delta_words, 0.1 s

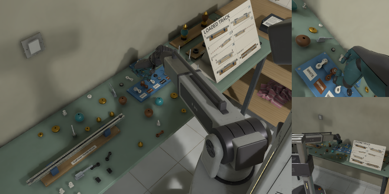R -23 1143 1155, 0 100 -1, -87 1 50, 8, tips 17 28 104, 18 66 105, 6 36 87, -8 32 78, -18 32 70. Base. Camera 1203, 0 74 67, 100 0 0

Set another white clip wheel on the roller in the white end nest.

R left 32 up 16 near 11 tipnear 1 cw 10 open 1t500499500i500501500m500500500r500499498l501500500 B500500500
